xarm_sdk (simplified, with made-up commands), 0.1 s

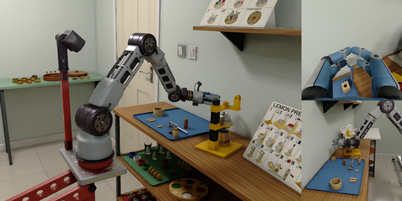R 1052 35 1013, 89 -42 -16, -43 -90 0, 0, tips 18 -7 146, 18 7 146, -18 20 147, -18 -20 146. Base. Camera -102 -1180 1449, 49 83 -26, 86 -50 1
arm.set_servo_cartesian([1051.5, 35.3, 1013.3, -179.6, -80.7, -25.9])
arm.set_gripper_position(0)
arm.move_thumb(18.0, -6.8, 145.7)
arm.move_index(18.4, 6.6, 145.5)
arm.move_middle(-18.4, 20.0, 146.6)
arm.move_ring(-18.4, -20.2, 146.1)
base.move(0.0, 0.0, 0.0)

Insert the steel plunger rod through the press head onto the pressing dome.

arm.set_servo_cartesian([1028.1, -7.3, 1061.0, -175.7, -81.9, -36.4])
arm.move_thumb(18.0, -5.2, 145.0)
arm.move_index(18.4, 3.8, 144.3)
arm.move_middle(-18.4, 15.4, 145.4)
arm.move_ring(-18.4, -15.9, 144.8)
base.move(0.0, -0.1, 0.0)
